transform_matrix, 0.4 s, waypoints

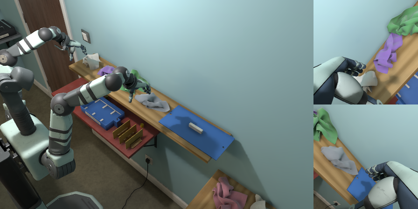R 492 -271 1341, 0 0 -100, 100 0 0, 81, tips 13 -10 103, 18 89 104, 3 90 105, -11 90 102. L 504 254 1314, 0 0 -100, -100 0 0, 81, tips 13 10 103, 18 -89 104, 3 -89 105, -11 -90 102. Base. Camera -87 -938 2116, 53 50 -69, 69 -72 1
right matrix: -0.001 1.000 -0.004 0.492 1.000 0.001 -0.002 -0.271 -0.002 -0.004 -1.000 1.341; gripper: 0.081; thumb: 0.013 -0.010 0.103; index: 0.018 0.089 0.104; middle: 0.003 0.090 0.105; ring: -0.011 0.090 0.102
left matrix: 0.001 -1.000 -0.003 0.504 -1.000 -0.001 -0.001 0.254 0.001 0.003 -1.000 1.314; gripper: 0.081; thumb: 0.013 0.010 0.103; index: 0.018 -0.089 0.104; middle: 0.003 -0.089 0.105; ring: -0.011 -0.090 0.102
base: 0.000 0.000 0.000

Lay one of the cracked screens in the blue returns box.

right matrix: 0.000 1.000 -0.003 0.491 1.000 0.000 0.000 -0.271 0.000 -0.003 -1.000 1.341
left matrix: 0.000 -1.000 -0.002 0.503 -1.000 0.000 0.000 0.254 0.000 0.002 -1.000 1.314
base: 0.032 0.101 0.000
